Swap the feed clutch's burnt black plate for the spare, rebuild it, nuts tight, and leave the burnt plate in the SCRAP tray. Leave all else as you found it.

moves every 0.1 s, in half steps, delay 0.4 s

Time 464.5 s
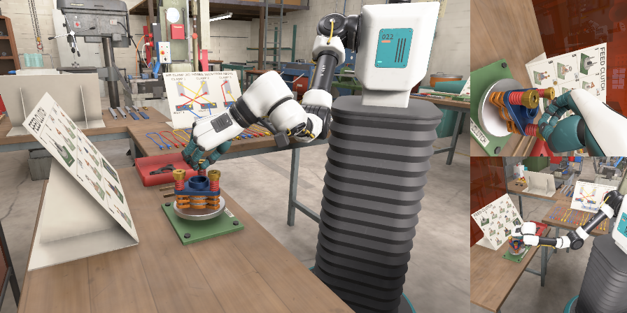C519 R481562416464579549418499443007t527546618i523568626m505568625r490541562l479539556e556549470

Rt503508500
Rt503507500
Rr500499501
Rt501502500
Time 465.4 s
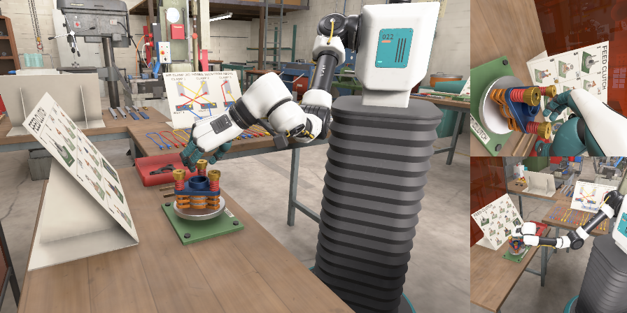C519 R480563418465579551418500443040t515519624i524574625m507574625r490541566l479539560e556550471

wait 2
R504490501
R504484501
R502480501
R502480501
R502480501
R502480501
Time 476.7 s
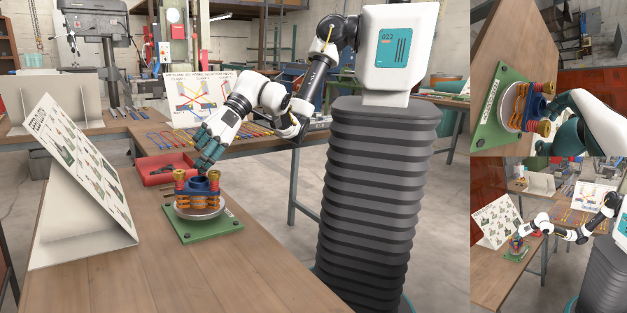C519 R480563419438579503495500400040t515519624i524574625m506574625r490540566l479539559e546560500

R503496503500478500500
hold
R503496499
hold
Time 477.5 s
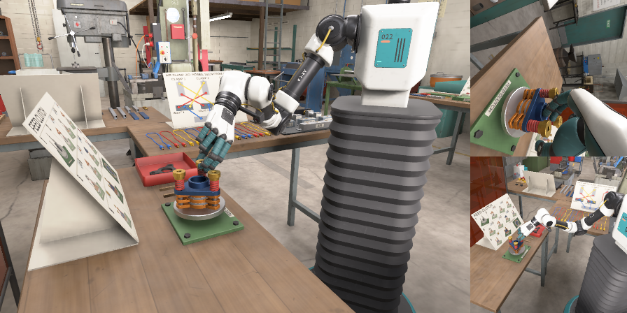C519 R480563420441578482529500404040t515519624i524574625m506574625r490540566l479539559e534556514

Rt500505500i500495500m500495500
Rt500505500i500494500m500495500
Rt500505500i500495500m500495500
Rt500505500i500494500m500495500
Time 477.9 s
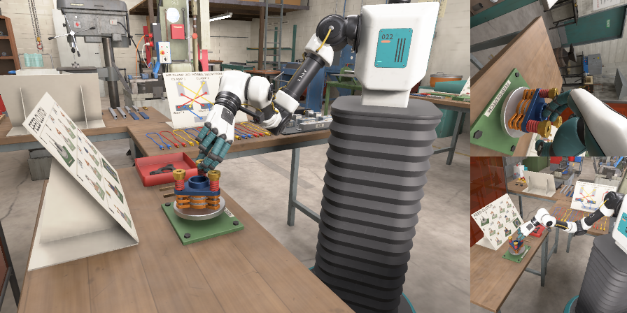C519 R480563419441579482529500404035t515521625i524571626m506572625r490540566l479539559e534556514

Rt500500499i500499500m500495500
Rm500495500
Rt501516495i499491497m499494497r500501498l500501499
Rt503532489i498483495m499487494r500500497l501500498
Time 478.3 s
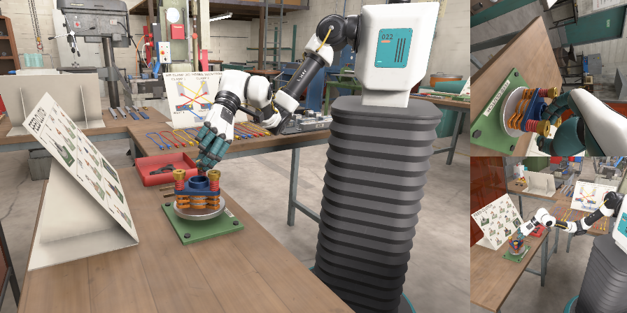C519 R480563419441579483529500404024t515527625i524566626m506566625r490540566l479539559e534556513

Rt504534487i498482494m499486493l501500497
Rt504530489i497485495m500488494r500500497l501500497
Rm500487494r500500497
Rr500500497l500500497
Rr500500497l500500498
Rt505533487i497482494m499485493l500500498
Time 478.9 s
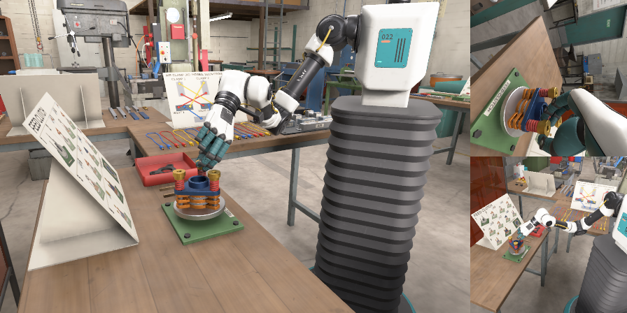C519 R480563419441579483529500404019t515529624i525563626m506563625r491540564l479539558e534556514

R504494500t505536484i497480493m499483492r499500497l500501498
Rt506539481i497479491m499481490r499501497
Rl500501498
Rl500501499
Rr500501499l500501499
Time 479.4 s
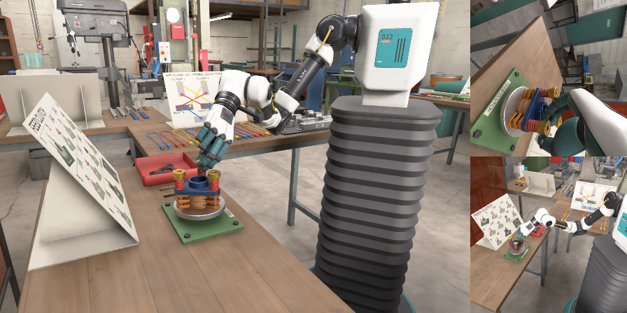C519 R480563419441579483529500404020t515529624i524564626m507563625r491540560l479539554e534556513

hold
R506494500498506499500
R507494498498520499500r500502499l500501500
R506494496500530500500
R506494496500534500500
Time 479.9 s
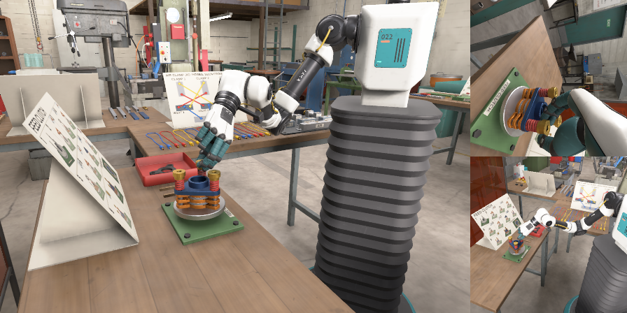C519 R480563419441579483528501404019t515529624i525563625m509563625r490541557l478541551e534556513

R506494496500528500500
Rt509540481i496481493
hold
Rt511541480i496483493
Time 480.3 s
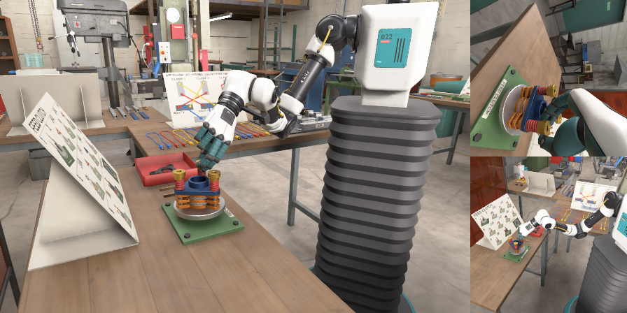C519 R480563419439579492514500401019t513529624i525562625m509563625r490543556l478542551e538558509

hold
R506492500500504500500
R506492500500514500500
R507492498499522502500t512541480i496482493
R507492498499526502500
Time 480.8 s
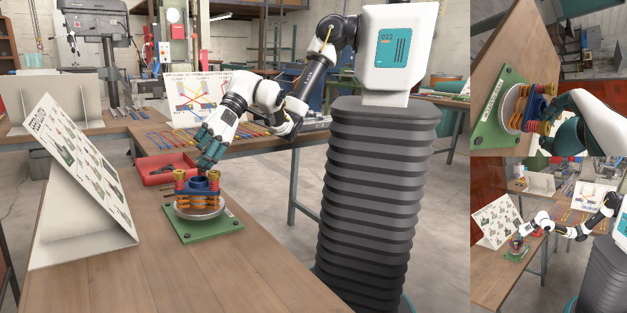C519 R480563419439579497505500400018t512529624i525561625m509563624r490543556l478542551e543560504

R507492498500522500500
R507492498500514500500t515541479m496481491
hold
hold
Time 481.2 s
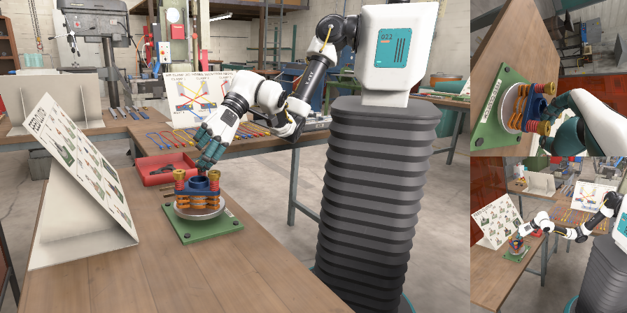C519 R480563419439579502498500400018t511529624i525561625m509563624r490543556l478542551e545560501

hold
R507490498499512502500t516542478
R505490498499522502500
R505492498499526502500
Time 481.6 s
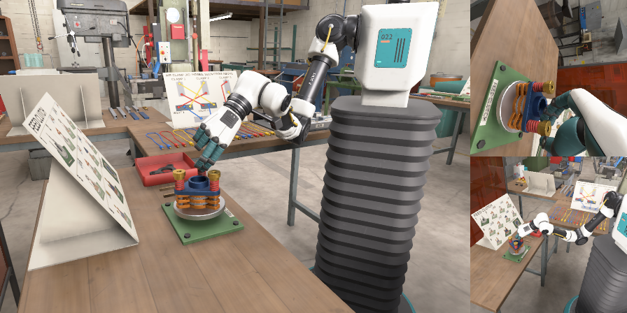C519 R480563419439579508488500401018t511529624i525560625m508562624r490543556l478542551e548561497

R503492497498526499500t515541479
R503490497498518499500
hold
hold
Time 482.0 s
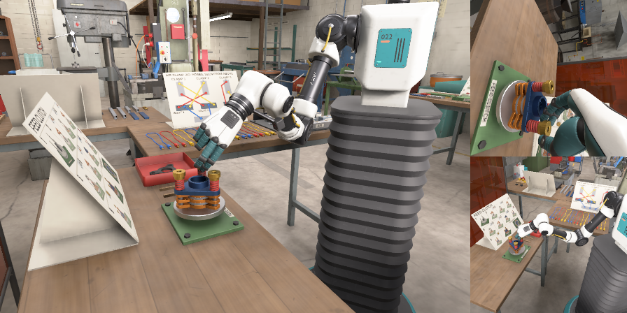C519 R480563419439579512482501402018t513529624i525560625m508563624r490543556l478542551e550561495

R503492499499518502500
R501492496499532502500
R503492497499526502500t516542478
R503492499499512502500
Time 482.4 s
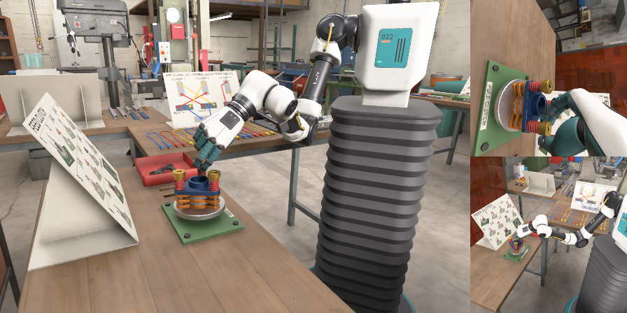C519 R480563419442579518471501404018t513528624i525560625m508563624r490543556l478542551e553560491

Rt494533483i496484493m497480491
Rt490515493i497483493m497482492
Rt490512495m498484492
Rt491512494i498482493m501484492
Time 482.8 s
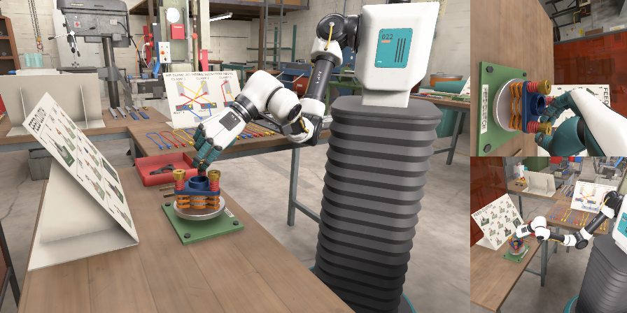C519 R481564418444579525459501409008t528537622i524557624m508563624r490543556l478542551e555559486

R505498510t490513493i497481492
hold
Rt490514492i496479491m503486492
Rt488509495i496482493m503489494r500501498l500501498
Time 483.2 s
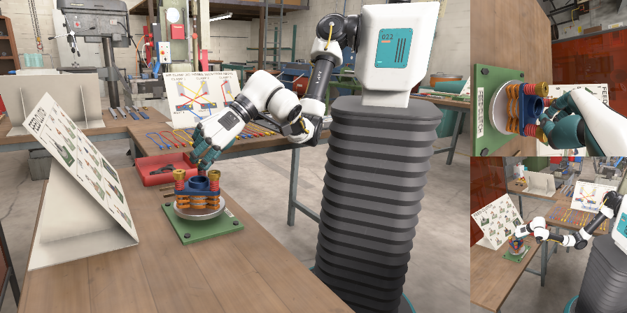C519 R480563417444579526458500409000t531556614i523557624m502553622r490543556l478542551e555559486

Rt486502499i495488496m503493497
Rt487497501i494491498m502495498
Rt488492503i497495499m501498499r500499501l501499501
Rt488478506i499505500m501508500r500499504l501498505
R505504508t486466508i500515501m502517501r500497508l501497506
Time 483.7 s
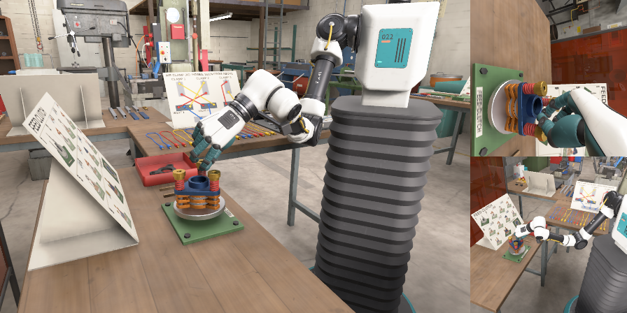C519 R480562417444579525458499409000t534555615i527557625m503553623r490543556l478542551e555559486

Rt486463508i500516500m501518501l501497508
Rt486460508m501514501
Rt485462507i500504499m500506500r500500502l500499504
Rt483462505m500501500r500500502
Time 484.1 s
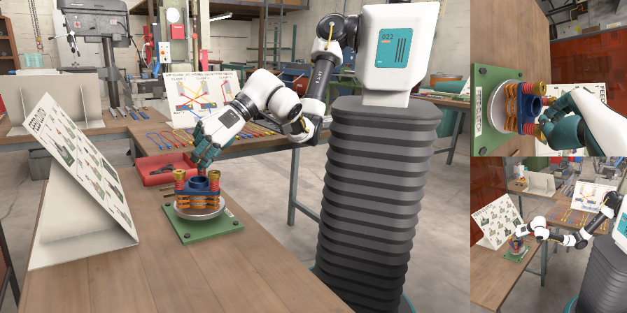C519 R480562418444579525458499409000t530554615i524560626m505556624r490543556l478542551e555559486

Rt495494501i500499500r500500502
Rt502508501r500500502
Rt504514501i500499499r500500502
hold
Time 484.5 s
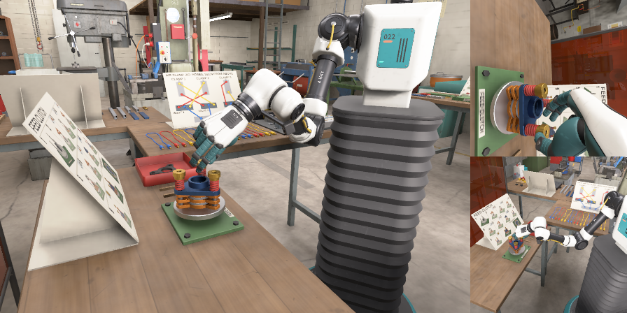C519 R481562418444579526457500410041t517519623i523575626m506575625r490540563l479539559e555559486

Rt501505500
Rt501502500
hold
hold
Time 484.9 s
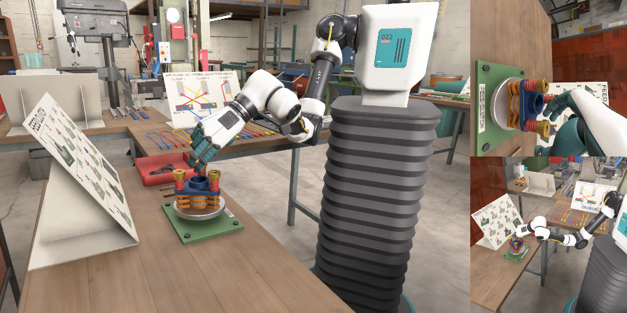C519 R480563419444579526457500410044t514515624i523574626m506574625r490540565l478539559e555559486

hold
hold
hold
R502490501
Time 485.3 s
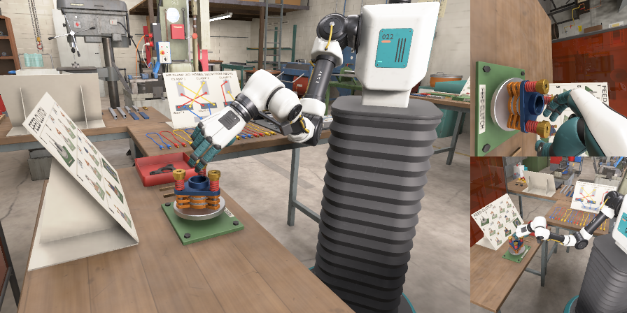C519 R480563419444579526457500410040t515519624i523574625m506574625r490540566l478539560e555559486

R502484501
R502480501
R504480501
R504480501
R504480501
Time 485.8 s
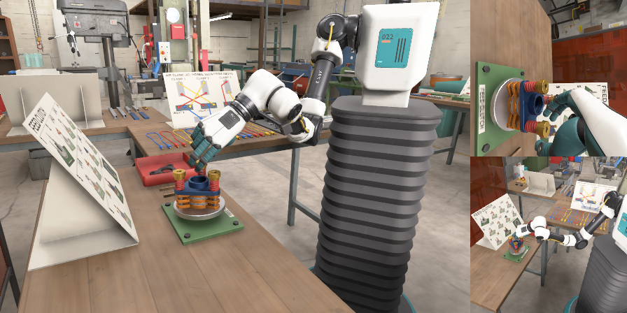C519 R480562419444579526457500409039t515519624i523574625m506574625r490540566l478539560e555559486

R502480501
R502482501
R502488501
hold
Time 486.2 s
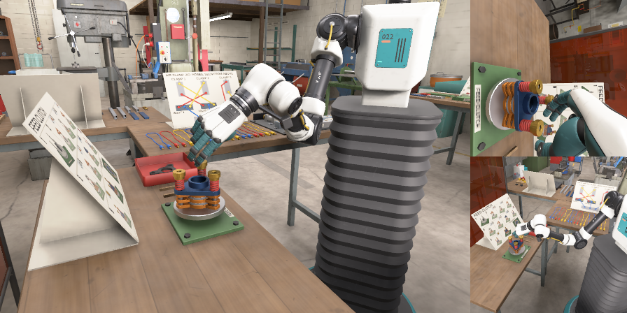C519 R480559419444579526457500409039t515519624i523574625m506574625r490540566l478539560e554558485

hold
hold
hold
hold
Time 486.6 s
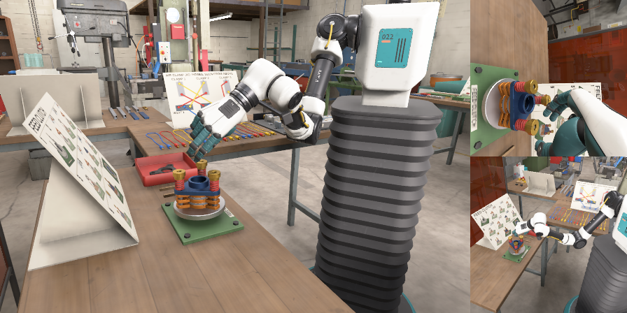C519 R480556419444579526457500410039t515519624i523574625m506574625r490540566l478539560e554557484

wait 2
R513484483500508500500t500503500i500499500m500499500
R523472464500516500500t500507499i500497500m500497499r500500499l501501499
R533476438500524500500t500503500i500499500m500499500r499500500l501500500
R539494425500528500500t500498500
R537516433499524502500m500501501r500500501
R526528454499516502500i500501500
R512532479500508500500
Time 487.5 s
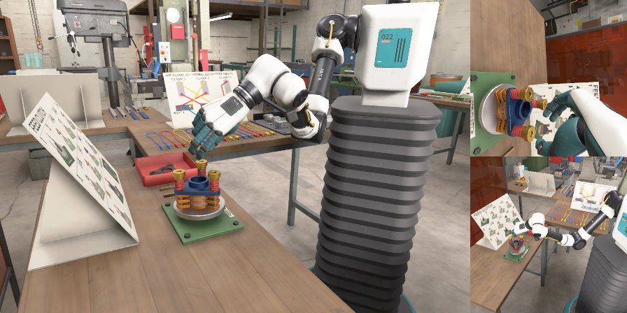C519 R483554414447579530451500413034t515523624i523572625m506572625r490540565l479539559e556555478

R506528496
R501524503
R504520501
R502510501
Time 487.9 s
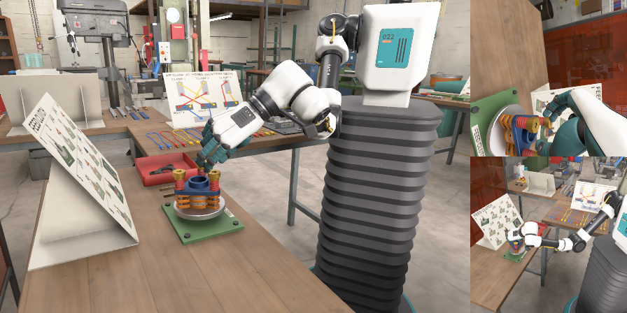C519 R489558402452579538438500421038t515520624i523573625m506573626r490540566l479539560e563548466

hold
R502496501
hold
Rt500505500i500496500m500495500
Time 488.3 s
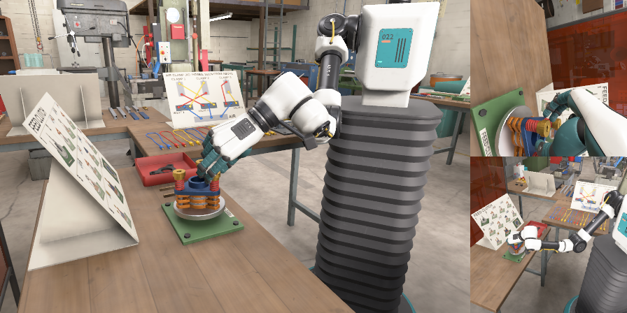C519 R489563402452579539438501422038t515520624i523573625m506573626r490540566l479539560e564549467

R504494501
R502492501499500502500i500496500m500494500
Rt500504500i500496500m500494500
Rt500503500i500496500m500494500
Rt500503500i500496500m500494499
Rt500499500i500496500m500499499
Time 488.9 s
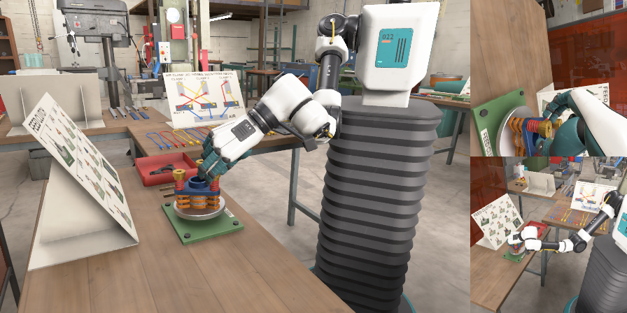C519 R489563402452579538438500422032t515523624i523570625m506570626r490540566l479539560e564549467

Ri500496500
Rt500506499i500498500m500496499
Rt502520494i499492497m500489496r500500498l500501498
Rt502523494i499491497m500488496r500500497l501500497
